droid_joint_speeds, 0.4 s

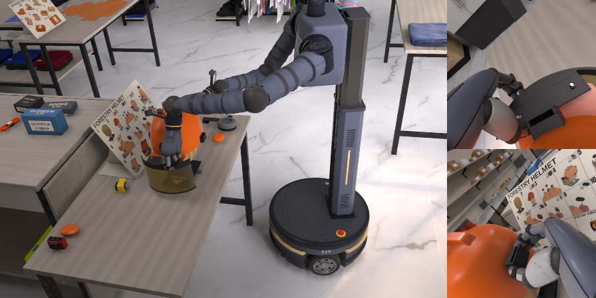R joints 29 9 -45 88 10 -20 101, 611 110 223, 23 96 -17, 97 -23 0, 29, tips 15 25 124, 24 69 125, 5 69 125, -10 42 56, -22 42 51. L joints 83 44 -94 64 63 -84 101, 646 416 183, -3 -18 -98, -23 -96 18, 43, tips 16 -17 124, 23 -78 125, 5 -73 125, -10 -43 56, -22 -41 50. Torso joints 735. Base. Camera 340 1726 1163, 6 -81 -58, -100 -2 -9

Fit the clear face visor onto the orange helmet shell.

[0.00, 0.00, 0.00, 0.00, 0.00, 0.00, 0.00, 0.85, 0.000, 0.000, 0.000, 0.000, 0.000, 0.000, 0.000, 0.000, 0.000, 0.000, 0.000, 0.000, 0.000, 0.000, 0.000, 0.00, 0.00, 0.00, 0.00, 0.00, 0.00, 0.00, 0.46, -0.001, 0.044, 0.005, 0.002, -0.032, 0.003, 0.000, -0.030, 0.006, 0.000, 0.000, 0.000, 0.000, 0.000, 0.000, 0.000, 0.000, 0.000, 0.000]
